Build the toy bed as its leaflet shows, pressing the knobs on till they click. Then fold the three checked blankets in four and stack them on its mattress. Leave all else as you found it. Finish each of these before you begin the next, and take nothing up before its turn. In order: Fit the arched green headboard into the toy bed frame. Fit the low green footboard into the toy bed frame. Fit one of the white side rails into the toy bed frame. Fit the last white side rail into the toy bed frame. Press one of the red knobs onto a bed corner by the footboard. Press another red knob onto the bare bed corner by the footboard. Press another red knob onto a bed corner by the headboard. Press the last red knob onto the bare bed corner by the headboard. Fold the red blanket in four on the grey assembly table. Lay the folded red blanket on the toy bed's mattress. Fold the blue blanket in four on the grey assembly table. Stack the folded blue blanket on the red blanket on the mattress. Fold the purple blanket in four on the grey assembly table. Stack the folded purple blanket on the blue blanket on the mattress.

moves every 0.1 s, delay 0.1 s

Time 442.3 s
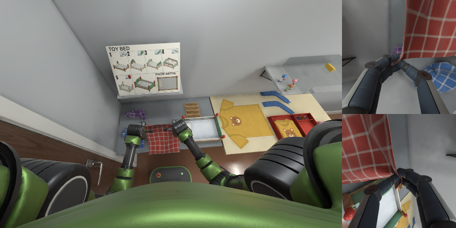C562 R506709344492567574499426567000t500494646i512504647m488505648e558651243 L448709340495567574504574433000t500503646i512493648m488498646e442650224

R499526513 L500526513
R499524512 L500524512
R499521511 L499521511
R500516508 L499517508
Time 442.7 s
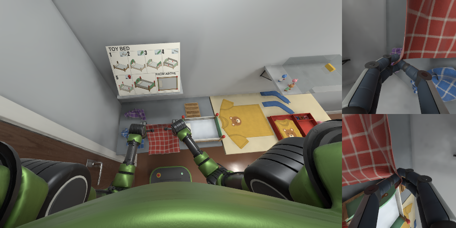C562 R506717349492567574499426567000t500494646i512504647m488505648e555651247 L448718344495567574504574433000t500503646i512493648m488498646e442651229

R500512506 L499512506
R500507503 L500507503
hold
hold
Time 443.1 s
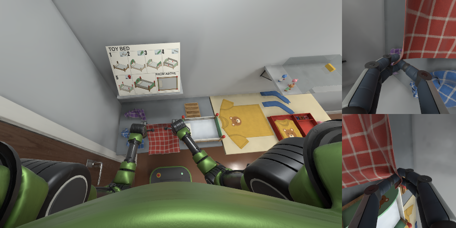C562 R506721351492567574499426567000t500494646i512504647m488505648e553651249 L447721346495567574504574433000t500503646i512493648m488498646e442651232

R501500499
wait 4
L500499498
hold
hold
hold
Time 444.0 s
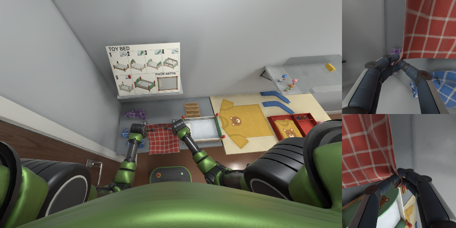C562 R506721351492567574499426567000t500494646i512504647m488505648e553651249 L447722346495567574504574433000t500503646i512493648m488498646e442651233

hold
R501502497 L501502497
R502505494 L502504493
R503508488 L504508488
R504509484 L505509483
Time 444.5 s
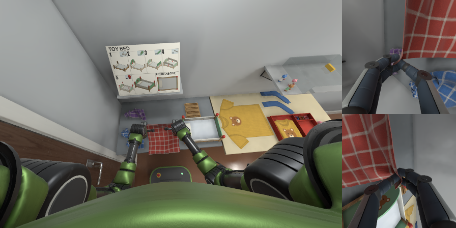C562 R506722350492567574499426567000t500494646i512504647m488505648e553651249 L448722345495567574504574433000t500503646i512493648m488498646e442651232

R506509478 L506509478
R506507474 L506507474
R506506471 L506506471
R505505470 L505505469
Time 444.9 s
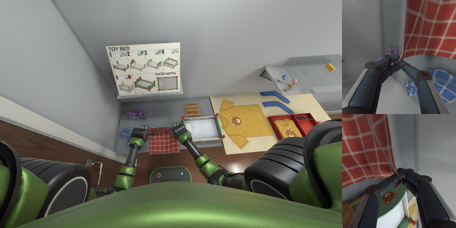C562 R508725344492567574499426567000t500494646i512504647m488505648e556651245 L449725339495567574504574433000t500503646i512493648m488498646e442650228

R505504470 L505504470
R505504469 L505504470
R505505469 L504505469
R505506469 L504506470
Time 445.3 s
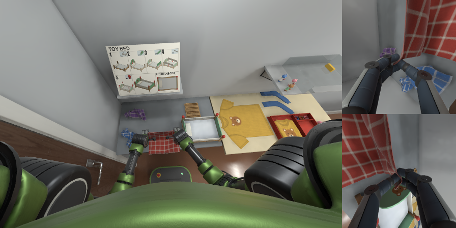C562 R509726335492567574499426567000t500494646i512504647m488505648e560651239 L451727330495567574504574433000t500503646i512493648m488498646e440649221

R504508470 L504508470
R503510471 L503510470
R503511471 L503511471
R503511472 L502512471
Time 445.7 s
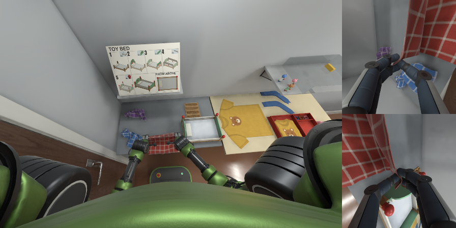C562 R510729326492567574499426567000t500494646i512504647m488505648e565650234 L452729321495567574504574433000t500503646i512493648m488498646e437647214

R503512472 L503512472
R503513472 L503513472
R503516473 L503515473
R503518475 L502518475
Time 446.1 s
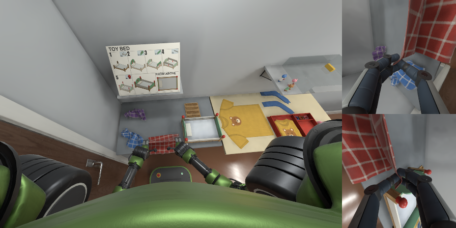C562 R511733318492567574499426567000t500494646i512504647m488505648e570648232 L453733313495567574504574433000t500503646i512493648m488498646e434645209

R502520477 L502520477
R502521478 L502521477
R502522478 L502521478
R502522479 L502522479
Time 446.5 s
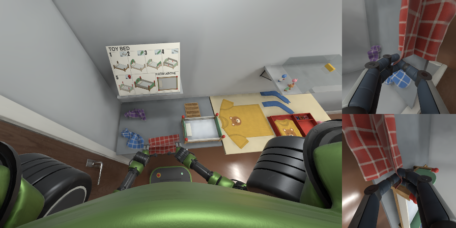C562 R512739311492567574499426567000t500494646i512504647m488505648e573648232 L453739306495567574504574433000t500502646i512493648m488498646e431644207

R502524481 L501523481
R501525484 L501525484
R501524487 L501524487
R500521489 L501522490
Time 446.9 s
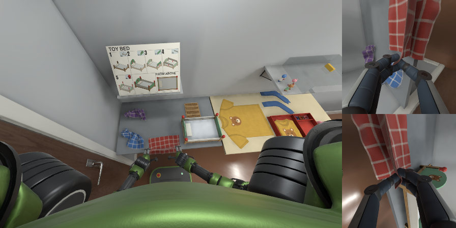C562 R512746305492567574499426567000t500494646i512504647m488505648e575648234 L454746300495567574504574433000t500502646i512493648m488498646e428643208

R501517491 L501517492
R501513493 L501513493
R500508496
R500504498 L500504497
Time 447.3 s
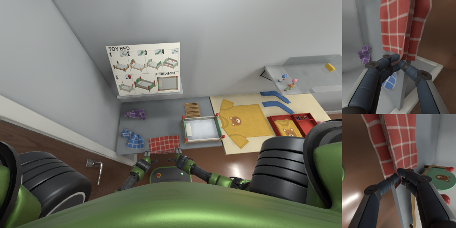C562 R512752302492567574499426567000t500494646i512504647m488505648e574648236 L454752298495567574504574433000t500502646i512493648m488498646e427644210

hold
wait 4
L500501500
hold
hold
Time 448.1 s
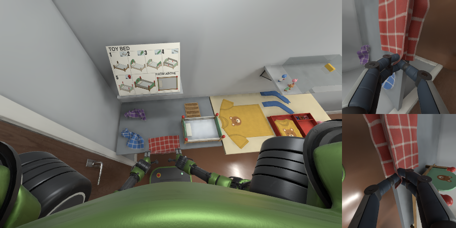C562 R512752302492567574499426567000t500494646i512504647m488505648e573648236 L454752297495567574504574433000t500502646i512493648m488498646e427644210

hold
hold
R500502500t500514493i500490495m500488494 L500502500t500488493i500512494m500507496
R500504500t500494499i500509500m500507499 L500504500t500509500i500493499m500488501
R500506500t500472500i500527500m500526499 L500506500t500527501i500477500m500468502
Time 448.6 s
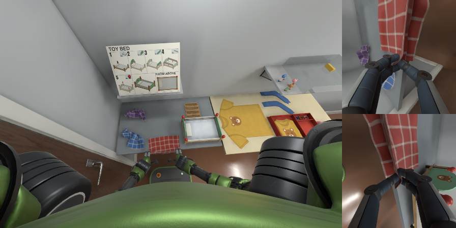C562 R512753302492567574499426567000t500494646i512504647m488505648e573648236 L454753297495567574504574433000t500503646i512493648m488497646e427644211

R500506500t500469500i500533500m500532499 L500506500t500539501i500470500m500462501
R500506500t500468500i500532499m500533499 L501505501t500536500i500468499m500468500
R500505499t500482499i500519499m500520499 L500504500t500521499i500480499
R501503497t500491499m500510499 L500503497t500508499
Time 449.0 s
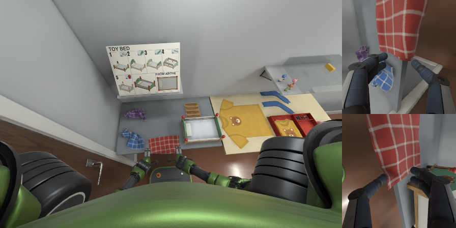C562 R512755302492567574499426567057t500462646i512536647m488536647e572649237 L454755297495567574504574433060t500540646i512463647m488461647e428645212

R500502494t500497500i500503500m500503500 L500502494
R501502489 L501502488
R501502485 L501502485
R501501487 L501501487
